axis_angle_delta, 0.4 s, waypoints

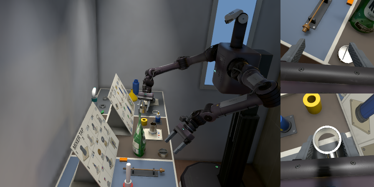R 594 -82 55, 14 65 -75, 97 -22 -1, 52. L 445 415 109, 66 26 -70, 37 -93 0, 90. Base. Camera 624 1434 860, 0 -91 -41, -100 -2 4

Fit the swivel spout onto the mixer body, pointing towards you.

right position: -0.1 6.6 5.4; rotation: 0.00 -0.01 -1.00 29.2; gripper: 4.6
left position: 0.0 0.0 0.0; rotation: -0.51 0.23 -0.83 0.3
base: 0.0 0.0 0.0
